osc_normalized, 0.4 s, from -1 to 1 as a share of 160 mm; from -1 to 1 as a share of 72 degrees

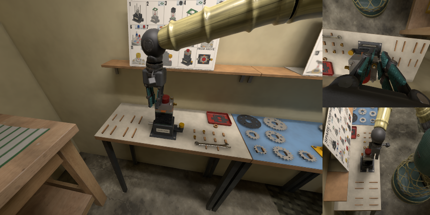R 594 38 220, 1 1 -100, 34 94 1, 19. Camera 138 2 509, 82 2 -57, 2 -100 0

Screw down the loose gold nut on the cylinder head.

[0.002, 0.000, 0.003, -0.004, -0.004, 0.022, 0.99]
